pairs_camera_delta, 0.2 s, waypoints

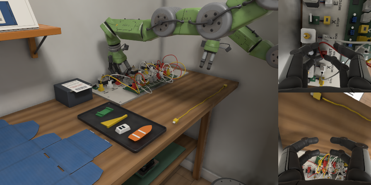R 340 -126 1091, -18 90 40, -36 32 -88, 27, tips 19 -22 131, 18 21 131, -18 21 130, -18 -21 131. L -95 -88 1080, 12 77 62, 79 31 -53, 37, tips 18 31 146, 18 -23 146, -18 -11 141, -18 6 141. Base. Camera 416, 1 -91 -41

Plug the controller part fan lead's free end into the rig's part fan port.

R: position x=-1 y=+0 z=+1 rotation rx=-0.1 ry=+0.1 rz=-0.1 grip=-1 thumb thumb_x=+0 thumb_y=+0 thumb_z=+0 index index_x=+0 index_y=+0 index_z=+1 middle middle_x=+0 middle_y=+0 middle_z=+0 ring ring_x=+0 ring_y=+1 ring_z=+0 | L: position x=+5 y=+16 z=+4 rotation rx=-0.3 ry=+0.7 rz=-1.2 grip=+1 thumb thumb_x=+0 thumb_y=+0 thumb_z=+0 index index_x=+0 index_y=+0 index_z=+0 middle middle_x=+0 middle_y=+18 middle_z=-7 ring ring_x=+0 ring_y=-17 ring_z=-9 | base forward=+0 left=+0 turn_left=+0.0
